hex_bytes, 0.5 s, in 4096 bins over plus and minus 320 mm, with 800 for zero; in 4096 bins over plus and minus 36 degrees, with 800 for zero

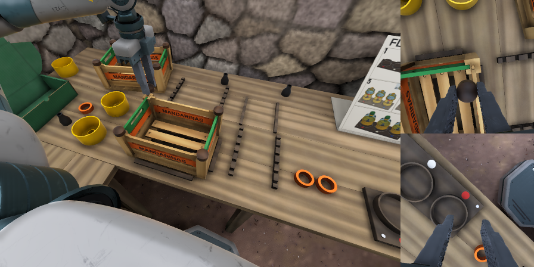R 535 343 53, 0 100 0, -96 0 -29, 46. L -172 371 470, 1 100 -1, 31 1 95, 32. Base. Head 24 53. Camera 560, 0 80 59, 100 0 0

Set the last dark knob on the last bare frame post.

7FE8027FF800800800A49854826890800800800D2E800800800800800
